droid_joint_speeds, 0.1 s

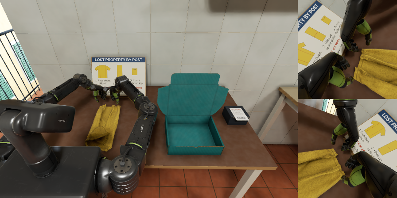R joints 88 17 -80 54 84 -61 -1, 670 -64 879, -2 0 -100, 80 60 -2, 32, tips 15 23 125, 21 70 125, 4 71 125, -12 71 122, -28 72 109. L joints 92 7 -85 36 95 -61 -15, 689 44 877, -4 3 -100, -75 66 5, 32, tips 15 -24 125, 21 -70 126, 4 -70 126, -13 -71 122, -28 -72 109. Torso joints 291. Base. Camera -242 -306 1572, 80 1 -60, 0 -100 -1

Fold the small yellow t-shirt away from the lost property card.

[-0.06, -0.29, 0.04, -0.62, 0.07, 0.01, -0.41, 0.67, 0.000, 0.000, 0.000, 0.000, 0.000, 0.000, 0.000, 0.000, 0.000, 0.000, 0.000, 0.000, 0.000, 0.000, 0.000, -0.08, -0.02, -0.05, 0.01, -0.12, 0.11, 0.23, 0.67, 0.000, 0.000, 0.000, 0.000, 0.000, 0.000, 0.000, 0.000, 0.000, 0.000, 0.000, 0.000, 0.000, 0.000, 0.000, 0.000, 0.000, 0.000, 0.00]
